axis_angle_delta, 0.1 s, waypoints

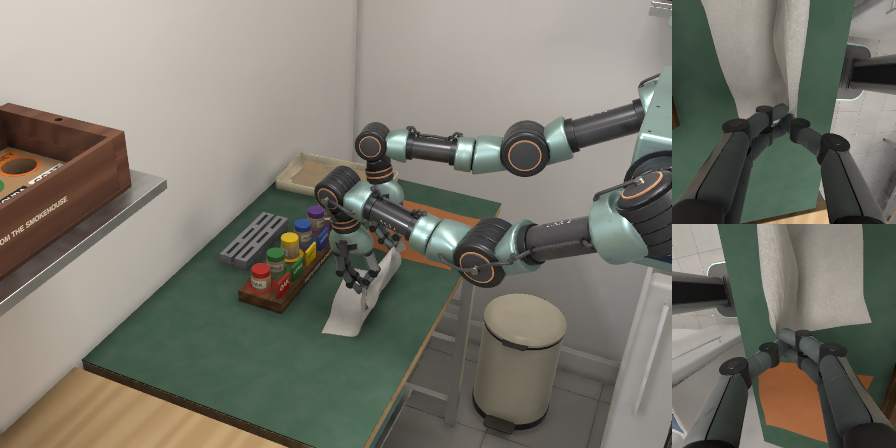R 597 -86 109, -28 7 -96, 96 0 -28, 0, tips 0 -3 145, 12 3 147, -12 5 148. L 594 92 110, -19 -12 -97, -98 -1 19, 0, tips 0 4 146, 12 -3 148, -12 -3 147. Base. Camera 82 1325 1106, 36 -76 -54, -90 -43 2

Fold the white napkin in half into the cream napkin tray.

right position: -2.6 0.0 -2.6; rotation: 0.75 0.62 0.23 0.4; thumb: 0.0 2.1 -1.2; index: 0.0 -1.6 -0.8; middle: 0.0 -1.9 -1.0
left position: -2.5 0.0 -2.4; rotation: 0.10 0.99 0.07 6.3; thumb: 0.0 -2.3 -1.3; index: 0.0 2.0 -1.0; middle: 0.0 1.8 -1.0
base: 0.0 0.0 0.0
